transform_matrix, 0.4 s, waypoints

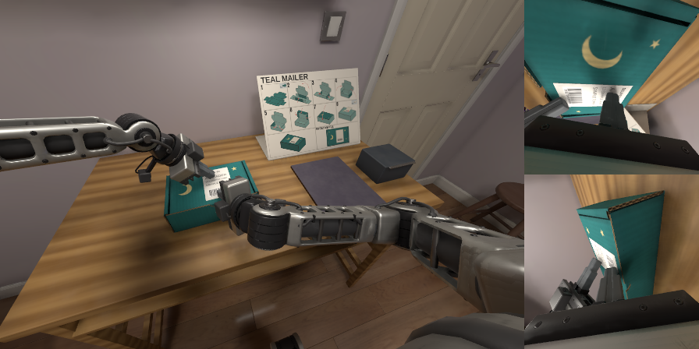R 457 -23 86, 86 29 -43, -44 -1 -90, 0. L 539 1 92, 25 -50 -83, 96 4 27, 0. Base. Head -17 41. Camera 120 -25 434, 72 -22 -66, -29 -96 0
right matrix: 0.266 -0.444 0.856 0.457 -0.957 -0.015 0.290 -0.023 -0.116 -0.896 -0.429 0.086; gripper: 0.000
left matrix: 0.098 0.962 0.254 0.539 0.867 0.043 -0.497 0.001 -0.489 0.269 -0.830 0.092; gripper: 0.000
base: 0.000 0.000 0.000
head: -0.299 0.722

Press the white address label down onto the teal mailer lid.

right matrix: 0.265 -0.451 0.852 0.457 -0.957 -0.017 0.289 -0.023 -0.116 -0.892 -0.436 0.083
left matrix: 0.096 0.965 0.243 0.496 0.868 0.038 -0.494 -0.001 -0.487 0.258 -0.835 0.087
head: -0.297 0.722
